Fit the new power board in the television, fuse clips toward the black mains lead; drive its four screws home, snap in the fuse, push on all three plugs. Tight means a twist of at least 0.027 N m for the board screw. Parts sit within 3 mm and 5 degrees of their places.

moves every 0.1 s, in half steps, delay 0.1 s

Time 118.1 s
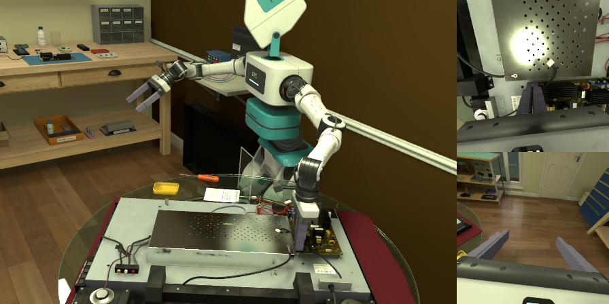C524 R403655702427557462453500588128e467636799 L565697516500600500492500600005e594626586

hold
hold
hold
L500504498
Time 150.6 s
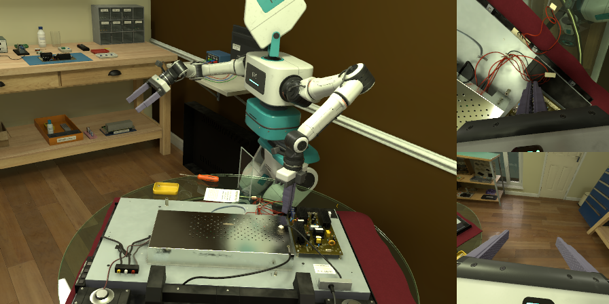C524 R403655702427557462453500588128e467636799 L563699572500600500565500576004e614584600

hold
hold
L500494500
L500490500
L500488500
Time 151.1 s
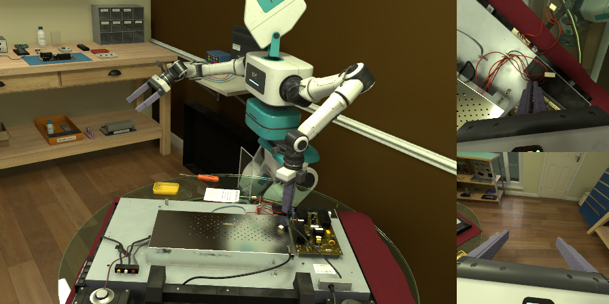C524 R403655702427557462453500588128e467636799 L564698572500600500565500576005e614583601

L500492502
L502500500
L502506500
L500506500
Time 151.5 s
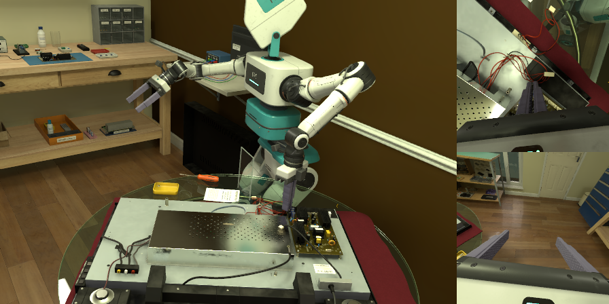C524 R403655702427557462453500588128e467636799 L564697572500600500565500576005e615583601

hold
hold
hold
L500502500
L500504502
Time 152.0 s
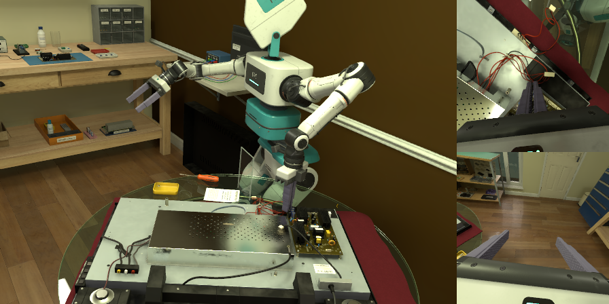C524 R403655702427557462453500588128e467636799 L564698572500600500565500576005e614583601

hold
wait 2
L500502500
L500506500
L500508500
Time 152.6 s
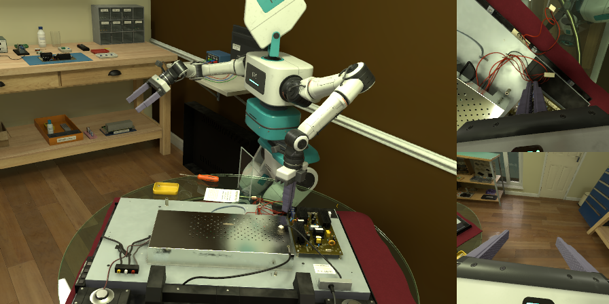C524 R403655702427557462453500588128e467636799 L564698572500600500565500576005e614583601

L500508500
hold
hold
hold
